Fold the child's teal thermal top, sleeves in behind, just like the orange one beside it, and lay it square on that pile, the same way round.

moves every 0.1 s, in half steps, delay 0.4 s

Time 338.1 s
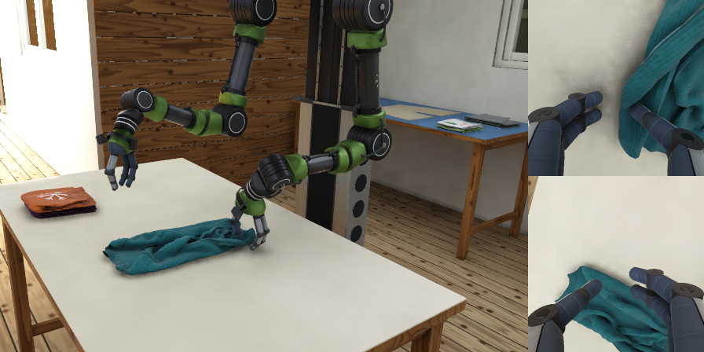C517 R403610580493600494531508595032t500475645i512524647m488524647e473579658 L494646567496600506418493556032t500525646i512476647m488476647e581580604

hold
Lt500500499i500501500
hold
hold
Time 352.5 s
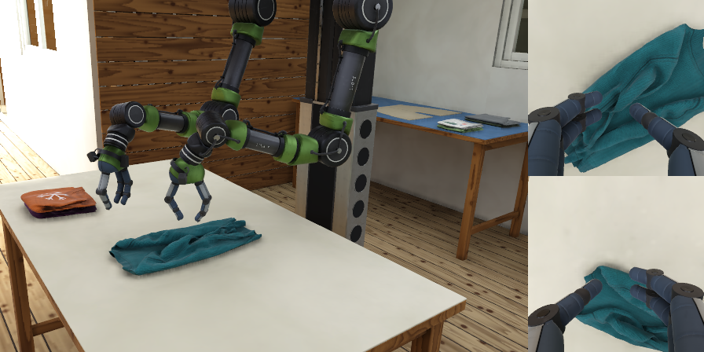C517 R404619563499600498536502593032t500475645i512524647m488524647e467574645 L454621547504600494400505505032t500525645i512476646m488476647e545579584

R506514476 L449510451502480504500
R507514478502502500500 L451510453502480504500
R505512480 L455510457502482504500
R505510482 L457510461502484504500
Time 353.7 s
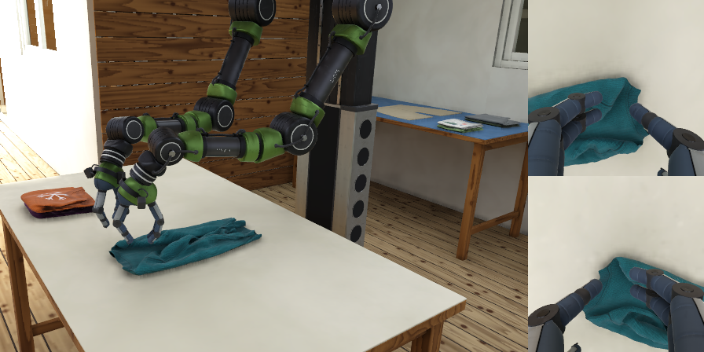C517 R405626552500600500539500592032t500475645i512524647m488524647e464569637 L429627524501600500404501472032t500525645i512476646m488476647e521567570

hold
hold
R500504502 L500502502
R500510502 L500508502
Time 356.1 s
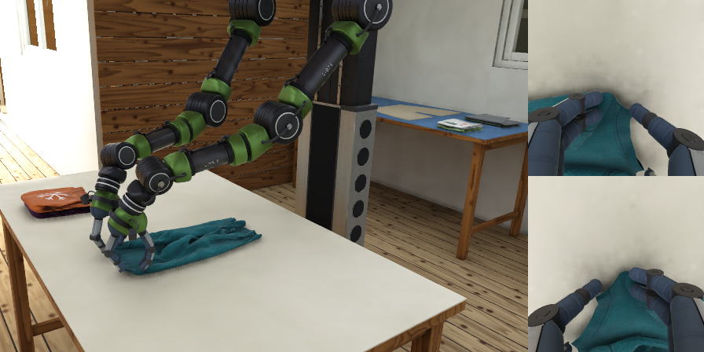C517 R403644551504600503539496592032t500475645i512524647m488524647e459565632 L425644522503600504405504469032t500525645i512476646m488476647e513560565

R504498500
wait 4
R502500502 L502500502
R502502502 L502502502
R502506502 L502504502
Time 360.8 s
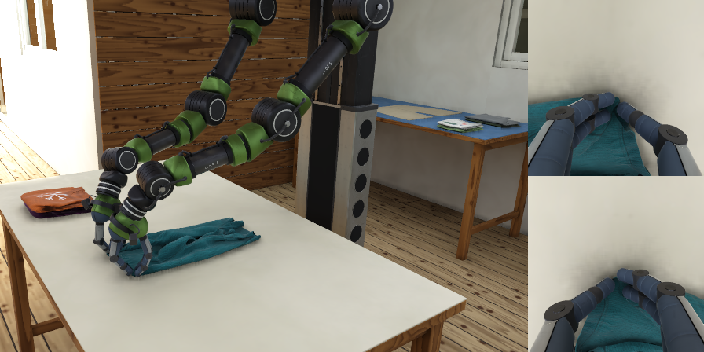C517 R404647551504600503539495592003t500491646i512509647m488514646e458564631 L425647523503600504405504469002t500509646i512491647m488487646e511559564

Rt500518490i500485493m500486495 L504504502t500486492i500512494m500512496
Rt500524485i500480489m500480492 Lt500478486i500519490m500518493
Rm500484493 Lt500474485i500522489m500520492
Rt500519488
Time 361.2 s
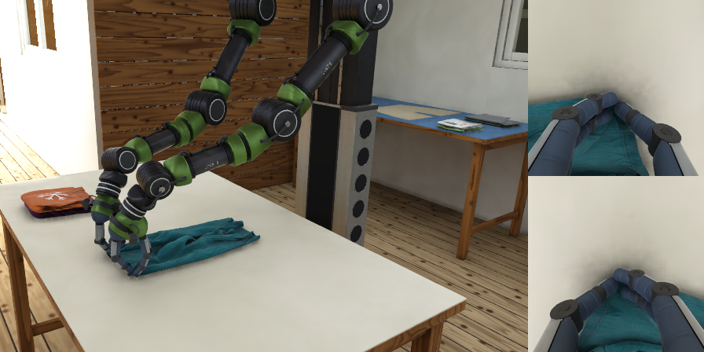C517 R404647551504600503539495592000t500495646i512505647m488513646e458564631 L425646523503600504405504469000t500506647i512493648m488487646e511559564

R504504504 L504502504
Lt500476485
L506502504
R504502504
R504504504 L506504504
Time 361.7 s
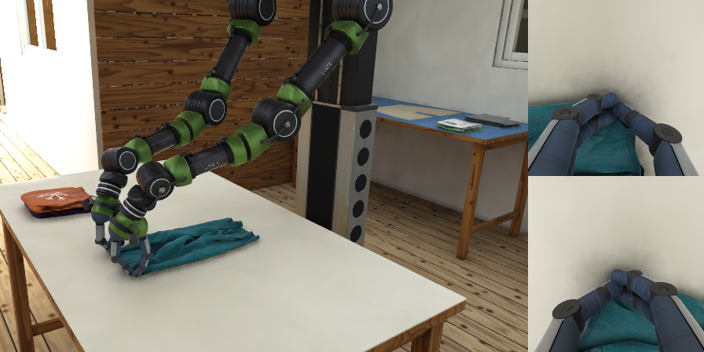C517 R404647551504600503539495592000t500500643i512503646m488506644e458564631 L425647523503600504405504469000t500505645i512493647m488492645e512559564

R506504504
L506504506
R506504506
hold
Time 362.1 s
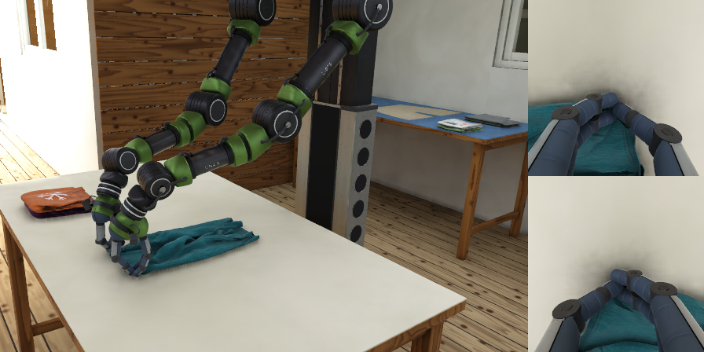C517 R404647551504600503539496592000t500500643i512502646m488506644e459565632 L425647523503600503405504469000t500505645i512493647m488492645e512559565

L506504506
R504506506
hold
L506504504
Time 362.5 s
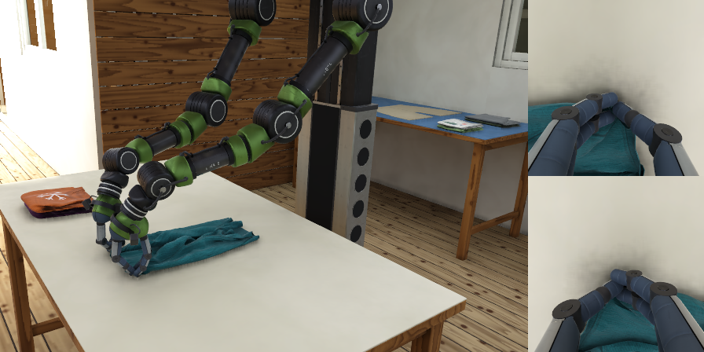C517 R404647551504600503539496592000t500500643i512502646m488506644e459565632 L426647523503600503405504469000t500505645i512493647m488492645e512560565

L506504504
R504504504
hold
hold
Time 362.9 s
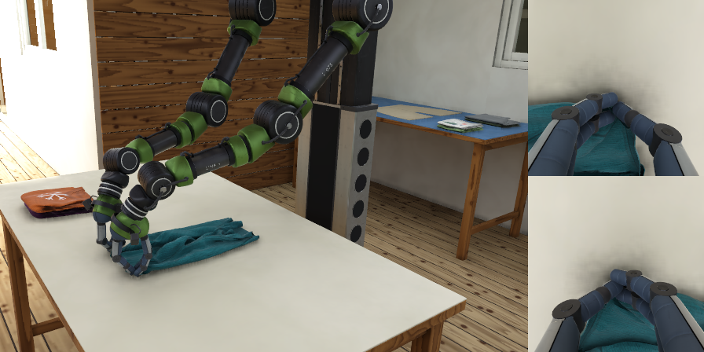C517 R404647552504600503539496592000t500500643i512502646m488505644e459565632 L426647523503600503405504469000t500505645i512493647m488492645e513560565

R506500504 L506500504
R506496506 L506496504
R506490506 L506490506
R506486506500498502500 L506484506498500500500
R506482506 L506480506
R506478506 L508478505
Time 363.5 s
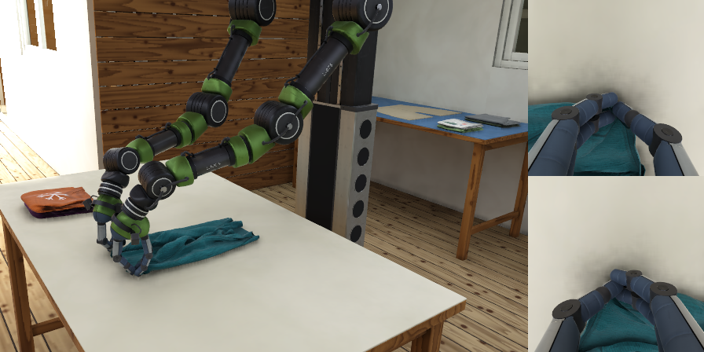C517 R405647552504600503539496592000t500500643i512502646m488505644e459565632 L426647523503600504405504469000t500505645i512493647m488492645e513560565

R506476506498500502500 L508478505498502502500
R508476505 L508476505
R508474505498498502500 L508476505
R508472505 L508472505498502500500
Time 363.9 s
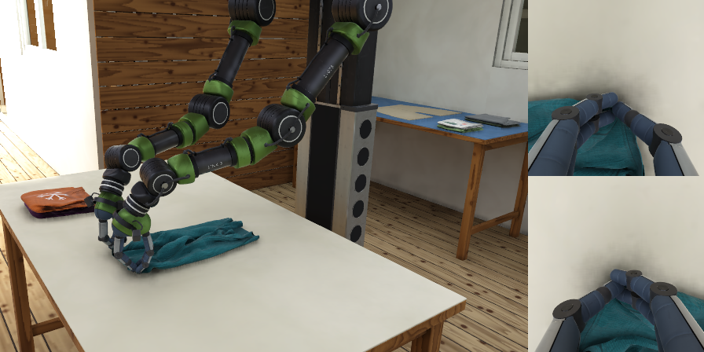C517 R405644553503600503538496592000t500501643i512502646m488505644e461567635 L427644524503600503405504469000t500505645i512493647m488492645e516563567

R510472507498498502500 L510472507498502500500
R511470509498498502500t500517489 L513472509498502502500
R513470509498498502500 L513470511498502502500
R513468511498498502500 L515470511498502502500
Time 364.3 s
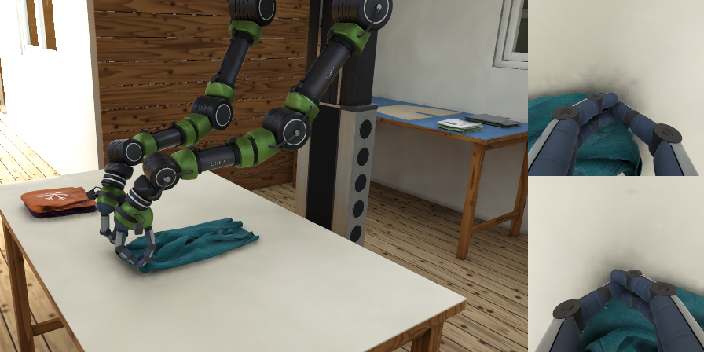C517 R406641553502600502538497592000t500501643i512502646m488505644e463569636 L428641525502600502405503470000t500505645i512493647m488492645e518565568

R515468511498498502500 L515468511498502502500
R515468511498498502500 L515470511498504502500
R511478509 L511478509
hold
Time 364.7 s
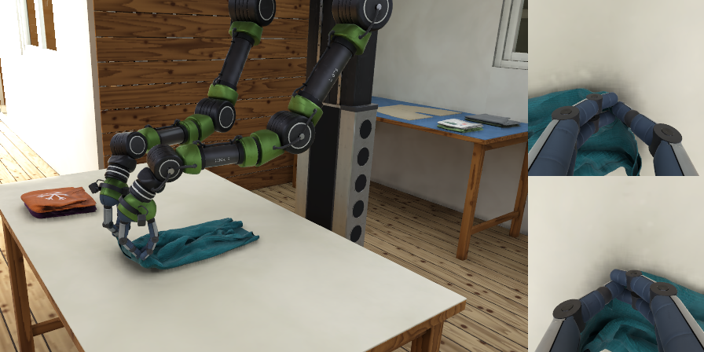C517 R408636555501600501537499593000t500501642i512502646m488505644e466571640 L430635526501600501404502472000t500505645i512493647m488492645e523568571

L502496502500500500500
hold
Rt500516489
hold
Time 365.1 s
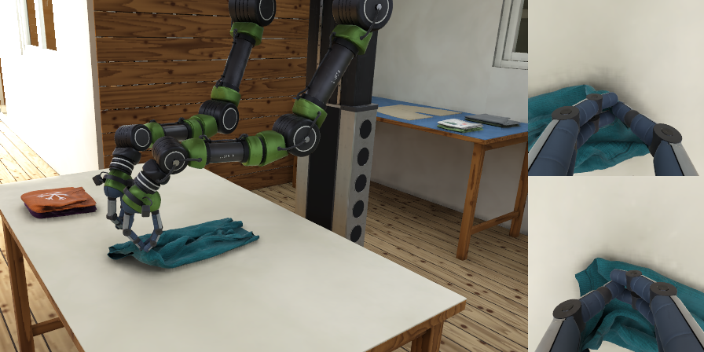C517 R410631556500600500536500593000t500501642i512502646m488505644e468573642 L432631528500600500404500473000t500505645i512493647m488492645e525570572

hold
Rt500513492i500486493m500491496
Rt500507496i500491496m500496498 L502498502
R502498498t500503497i500495497m500499499
R498498496t500489501i500509500m500509501 L500500500
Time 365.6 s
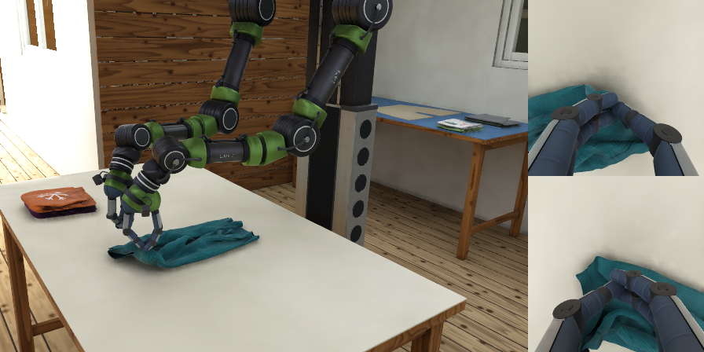C517 R410631556500600500536500593000t500501642i512502646m488505644e468573642 L432632527500600500404500473000t500505645i512493647m488492645e525570572

R495498490t500475503i500518501m500518503 L498504496
R491500489t500471503i500524502m500519503 L496506494500498500500
R489500485502502498500t500477502i500523502m500518502 L496508492
R489502485i500514500 L494508492
R489504483502504498500m500506500 L494510492502498500500
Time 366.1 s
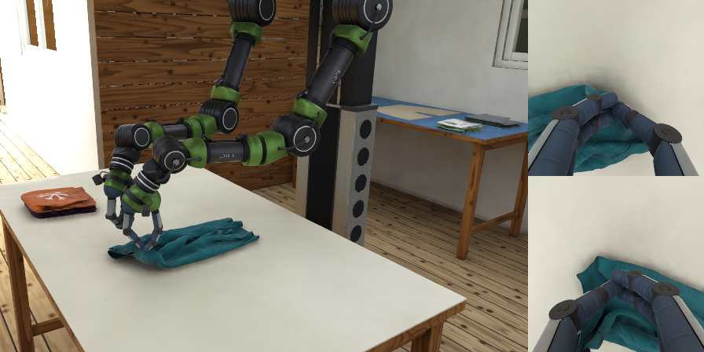C517 R409632555500600500536500593000t500496642i512505645m488509644e467572642 L431632527501600500404500473000t500505645i512493647m488492645e525570572

R491506485502504498500 L492512493
R493508486 L494514492502498500500
R493510488502502498500t500501500i500499500 L494516494
R496514492i500499500 L494516494500498498500
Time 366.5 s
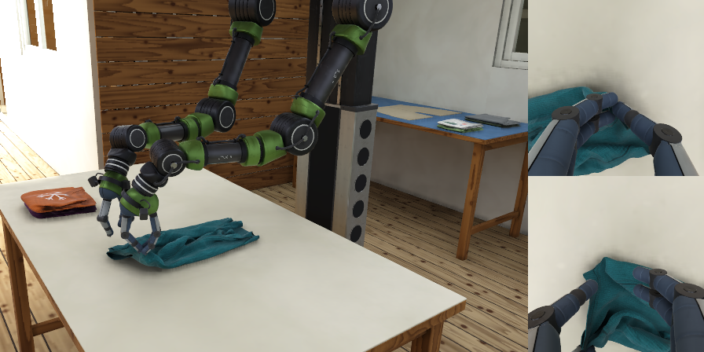C517 R407632552501600501537498593044t500469645i512530647m488530647e464570638 L430634526501600500404501472000t500505645i512493647m488492645e523568571

R498518494500502498500 L496518496500498498500
R500522496 L496518496
R500526498500500498500 L496518496502498500500
R502528500 L498516496
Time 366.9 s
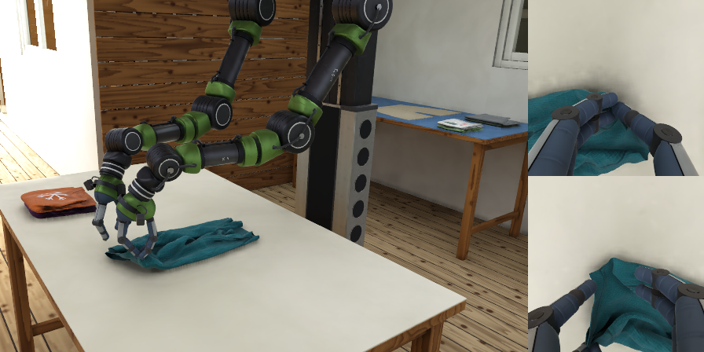C517 R406634550502600503538497592044t500469645i512530647m488530647e462568635 L429636524501600501404501471000t500505645i512493647m488492645e521567569

R500528500 L500516498
R502524500502500500500 L500514500500498500500
R500520500 L500512500
R502514500 L500508500
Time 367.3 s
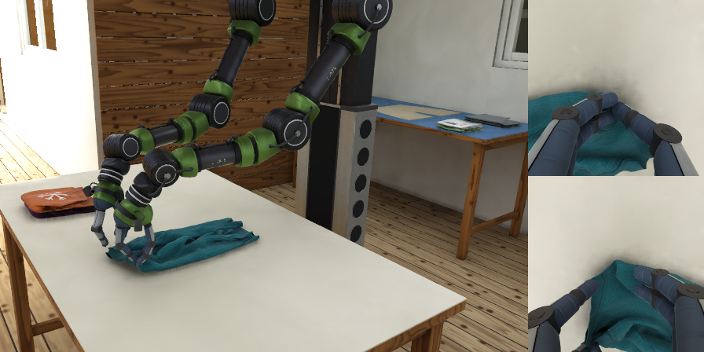C517 R406638549503600503539496592043t500469645i512530647m488530647e461567634 L428639524502600502405502470000t500505645i512493647m488492645e519565568

R502508502
L502500502500500498500
hold
hold
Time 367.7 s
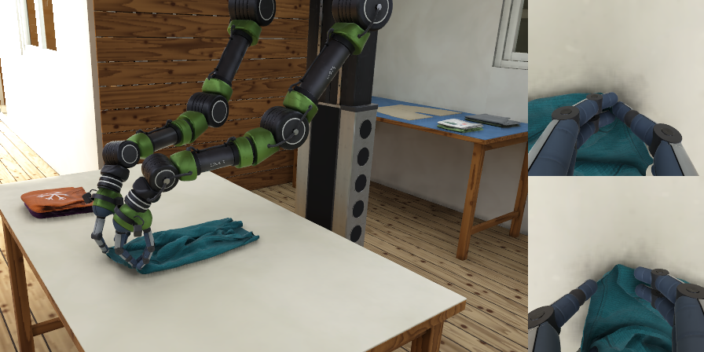C517 R405642549504600504539495592043t500469645i512530647m488530647e460565632 L427642523502600502405503469000t500505645i512493647m488492645e517564568

hold
hold
R502502502
R502504502
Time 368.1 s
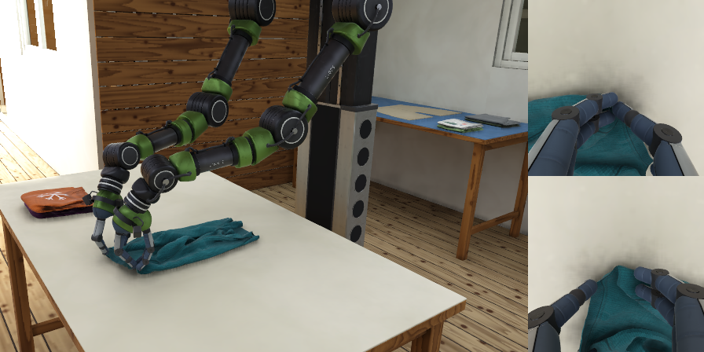C517 R405643549504600504539495592043t500469645i512530647m488530647e460565631 L427643523503600502405503469000t500505645i512493647m488492645e517563567

R502506502
R502506502
R502506502
R502506502
R502506502
R502506502
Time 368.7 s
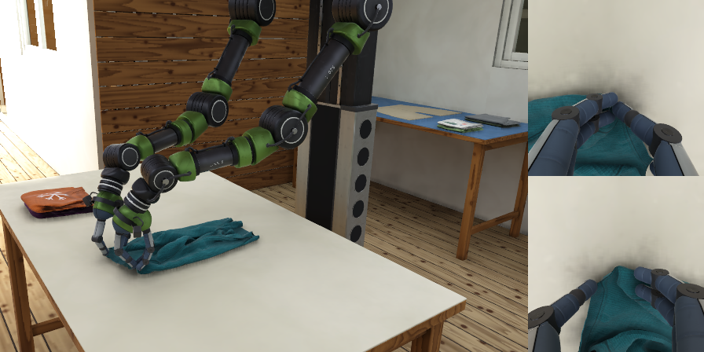C517 R405644549504600504539495592043t500469645i512530647m488530647e460565631 L427643523503600502405503469000t500505645i512493647m488492645e517563567

R502506502
R502506502
R502508502
R502508502
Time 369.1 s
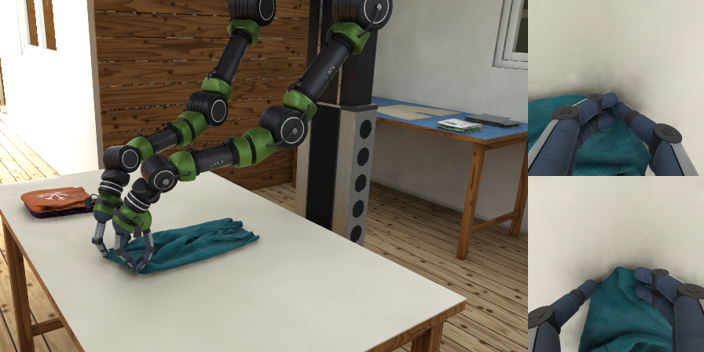C517 R406645549504600504539495592043t500469645i512530647m488530647e460565631 L427643523503600502405503469000t500505645i512493647m488492645e517563567

hold
Rm500499500
hold
hold
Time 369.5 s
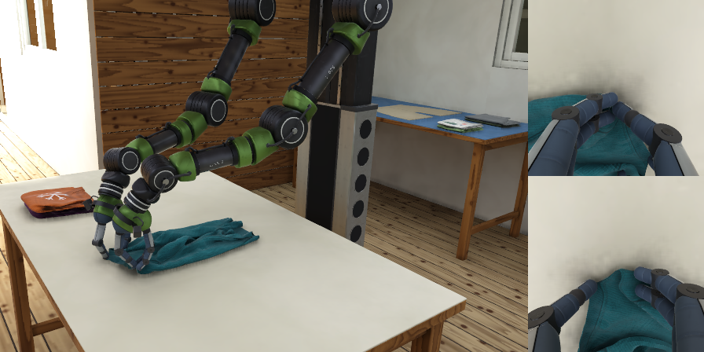C517 R406647549504600504539495592043t500469645i512530647m488530647e459564630 L427642523503600502405503469000t500505645i512493647m488492645e517563567

Rt500504500i500495500m500495500
hold
Rt500504500i500495500
Rt500504500i500495500m500495500
Rt500504500i500495500
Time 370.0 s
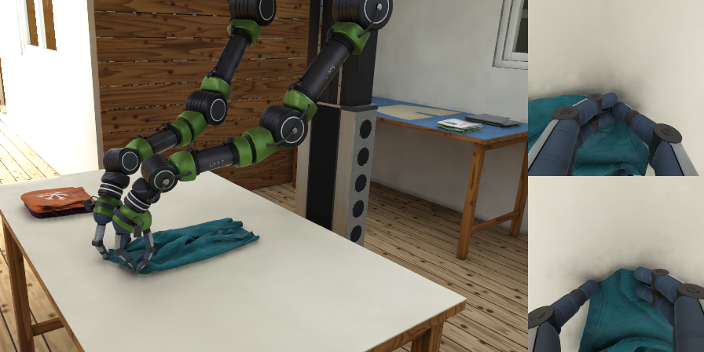C517 R405647549504600503539495592042t500470645i512529647m488530646e459564630 L427642523503600502405503469000t500505645i512493647m488492645e516563567

Rt500504501i500495500
Rt500504501i500495500m500496501
Rt500504501i500494500
Rt500505500i500494500m500495500
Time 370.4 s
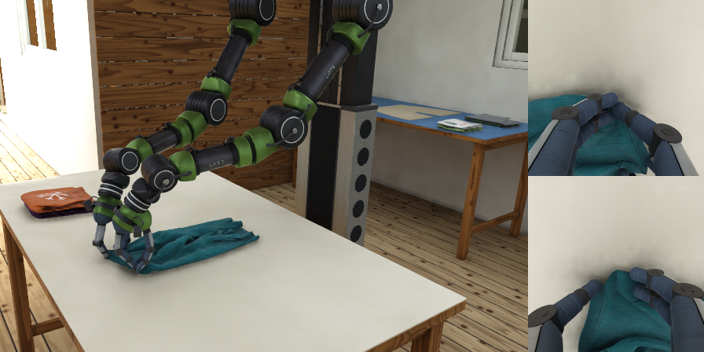C517 R406647549504600503539495592033t500475645i512524647m488527646e459564630 L427642523503600502405503469000t500505645i512493647m488492645e516563567

Rt500506500i500494500m500495500
Rt500506500i500494500m500495500
R502504504t500506500i500494500m500495500
Rt500506500i500493499m500495500
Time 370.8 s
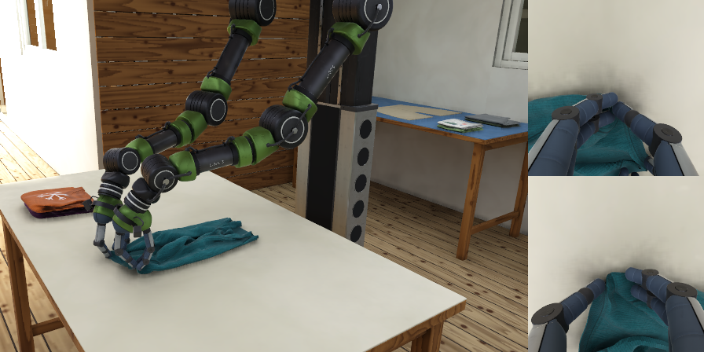C517 R405646549504600503539495592023t500480646i512518647m488524647e459564630 L427642523503600502405503469000t500505645i512493647m488492645e516563567

Rt500506500i500493499m500495500
R502506504t500506499i500493499m500495500
Rt500507499i500493499m500495500
Rt500502499i500493499m500499500
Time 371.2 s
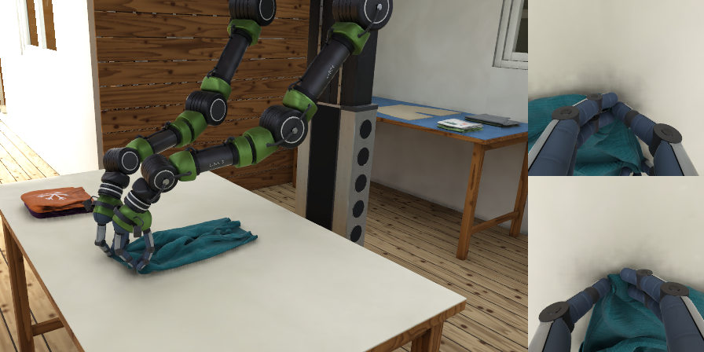C517 R406646549504600504539495592012t500487646i512512647m488520646e459564630 L427642523503600502405503469000t500505645i512493647m488492645e516563567

Ri500493499
R502504504i500493499
Rt500505498i500495498m500497499
Rt500515493i500489494m500490497
